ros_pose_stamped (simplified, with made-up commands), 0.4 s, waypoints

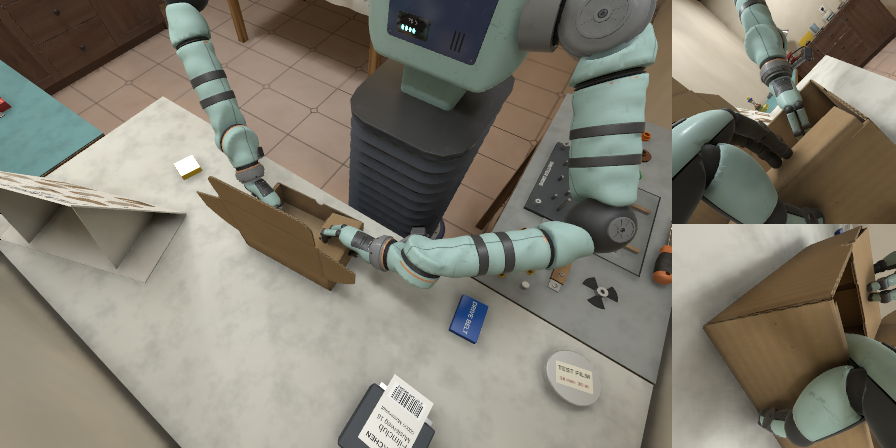R 455 -164 17, 42 -2 -91, -4 100 -4, 6, tips 13 29 104, 17 47 104, 3 49 104. L 425 40 76, 6 -42 -90, -13 89 -43, 49, tips 13 -9 104, 17 -69 105, 4 -71 105. Base. Camera 660 216 684, -39 -31 -87, -59 80 -2
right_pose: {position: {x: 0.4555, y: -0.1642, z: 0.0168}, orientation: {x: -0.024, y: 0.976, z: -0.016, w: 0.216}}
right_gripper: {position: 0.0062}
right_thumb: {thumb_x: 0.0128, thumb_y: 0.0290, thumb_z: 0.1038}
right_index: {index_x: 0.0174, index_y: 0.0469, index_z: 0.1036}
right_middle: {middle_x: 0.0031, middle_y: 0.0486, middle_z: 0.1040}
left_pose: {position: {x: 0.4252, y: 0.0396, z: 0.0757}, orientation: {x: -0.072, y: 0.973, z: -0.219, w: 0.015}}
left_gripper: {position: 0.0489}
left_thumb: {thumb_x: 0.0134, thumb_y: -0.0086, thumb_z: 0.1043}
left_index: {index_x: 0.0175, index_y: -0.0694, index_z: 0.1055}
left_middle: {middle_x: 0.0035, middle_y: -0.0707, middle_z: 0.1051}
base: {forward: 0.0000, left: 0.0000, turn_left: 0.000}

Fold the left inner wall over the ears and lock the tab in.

right_pose: {position: {x: 0.4562, y: -0.1646, z: 0.0082}, orientation: {x: -0.027, y: 0.974, z: -0.007, w: 0.224}}
right_gripper: {position: 0.0001}
right_thumb: {thumb_x: 0.0142, thumb_y: 0.0394, thumb_z: 0.1006}
right_index: {index_x: 0.0173, index_y: 0.0447, index_z: 0.1028}
right_middle: {middle_x: 0.0031, middle_y: 0.0482, middle_z: 0.1038}
left_pose: {position: {x: 0.4270, y: 0.0386, z: 0.0619}, orientation: {x: -0.072, y: 0.994, z: -0.087, w: 0.003}}
left_gripper: {position: 0.0292}
left_thumb: {thumb_x: 0.0123, thumb_y: -0.0167, thumb_z: 0.1044}
left_index: {index_x: 0.0175, index_y: -0.0658, index_z: 0.1054}
left_middle: {middle_x: 0.0035, middle_y: -0.0678, middle_z: 0.1051}
